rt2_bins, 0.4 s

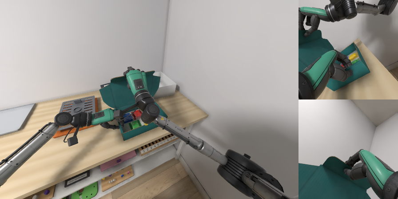R 589 45 280, 92 32 -25, 24 8 97, 0, tips 15 38 124, 24 52 126, 5 52 124, -10 43 56, -22 42 51. L 481 103 63, 17 -43 -88, -32 82 -47, 8, tips 15 -36 124, 24 -59 125, 6 -59 125, -10 -43 56, -22 -42 51. Base. Head -6 30. Camera 150 -9 479, 79 -9 -61, -10 -99 1

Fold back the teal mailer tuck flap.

0 118 125 115 146 79 126 255 128 128 128 128 128 128 128 128 128 128 128 128 128 128 128 128 128 128 128 128 128 255 128 128 128 128 128 128 128 128 128 128 128 128 128 128 128 128 128 128 128 128
